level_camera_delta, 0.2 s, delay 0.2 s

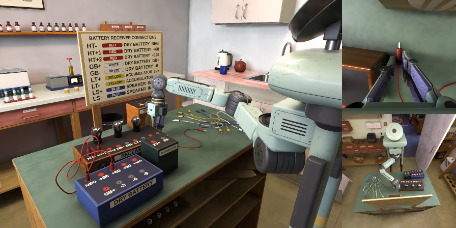R -69 459 982, -7 99 -8, 69 11 71, 15. Base. Camera 482, 0 35 94, 100 -1 0

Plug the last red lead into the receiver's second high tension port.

R500504500500500500500 B500500500
